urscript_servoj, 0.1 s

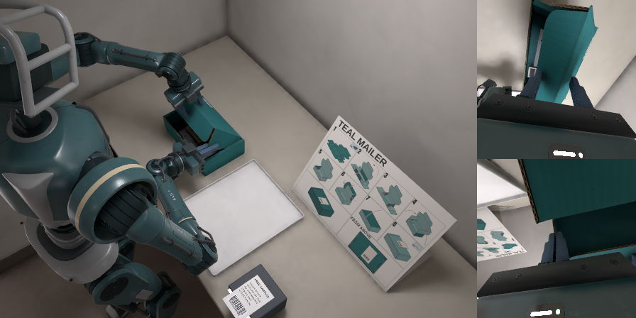R joints 19 19 -72 103 -55 -82 87, 454 -63 118, 97 -16 -19, 16 99 -1, 2. L joints 70 25 -78 98 62 -90 -28, 487 63 179, 21 -3 -98, 97 -13 21, 54. Torso joints 477. Base. Camera -103 -720 1234, 42 41 -81, 69 -73 -2
servoj([0.3309, 0.3333, -1.2617, 1.8036, -0.9582, -1.4287, 1.5125]) # right
rq_move(250) # right
servoj([1.2264, 0.4400, -1.3612, 1.7078, 1.0817, -1.5651, -0.4884]) # left
rq_move(130) # left
set_torso([0.477])
set_base([0.000, 0.000, 0.0000])

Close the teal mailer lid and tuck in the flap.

servoj([0.3293, 0.3364, -1.2650, 1.8072, -0.9609, -1.4223, 1.5197]) # right
rq_move(255) # right
servoj([1.2257, 0.4405, -1.3607, 1.7070, 1.0740, -1.5590, -0.4848]) # left
rq_move(190) # left
set_base([0.000, 0.000, 0.0002])
